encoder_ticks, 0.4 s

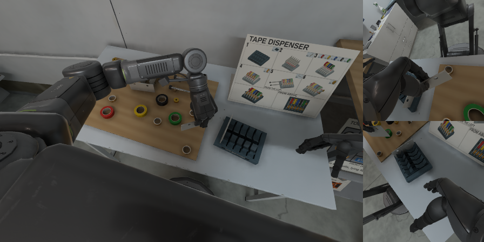R joints 48 70 -64 84 112 -79 -10, 333 -358 139, -71 27 -65, 68 53 -51, 96, tips 15 -12 123, 21 106 124, 4 106 125, -13 107 122, -28 104 102. L joints 60 29 -73 95 99 -86 -80, 348 55 146, 2 0 -100, 76 65 1, 0, tips 15 -38 124, 24 -51 126, 7 -53 125, -10 -42 56, -22 -41 51. Torso joints 350. Base. Head 19 61. Camera 58 19 674, 45 16 -88, 32 -95 0
2591,2839,1323,3008,3320,1150,1933,96,15,-12,123,21,106,124,4,106,125,-13,107,122,-28,104,102,2727,2382,1222,3128,3175,1074,1140,0,15,-38,124,24,-51,126,7,-53,125,-10,-42,56,-22,-41,51,350,0,0,2048,2260,2740

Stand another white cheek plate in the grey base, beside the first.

2591,2840,1323,3008,3320,1150,1934,96,15,-12,123,21,106,124,4,106,125,-13,107,122,-28,104,102,2719,2250,1230,3064,3010,1268,1500,0,17,-53,119,22,-44,123,6,-46,122,-10,-42,56,-21,-41,52,350,0,0,2048,2260,2740
